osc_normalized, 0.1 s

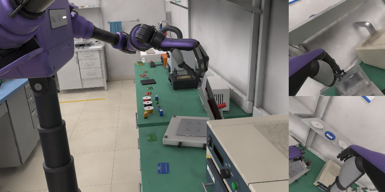R 632 -209 1613, 0 -1 -100, 100 0 0, 168, tips 26 -19 216, 37 182 218, 7 183 219, -22 184 213, -49 181 180. L 749 81 1197, 43 -14 -89, -84 29 -45, 0, tips 26 -69 217, 37 -93 219, 7 -94 219, -21 -97 213, -49 -94 191. Camera 441 -1163 1538, 2 94 -33, 100 -5 -7

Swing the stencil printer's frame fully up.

[0.000, 0.000, 0.000, 0.000, 0.000, 0.000, -1.00, 0.000, 0.000, 0.000, 0.000, 0.000, 0.000, 0.000, 0.000, 0.000, 0.000, 0.000, 0.000, 0.000, 0.000, 0.000, 0.070, -0.023, 0.024, 0.007, 0.026, 0.000, 1.00, 0.000, 0.000, 0.000, 0.000, 0.000, 0.000, 0.000, 0.000, 0.000, 0.000, 0.000, 0.000, 0.000, 0.000, 0.000]
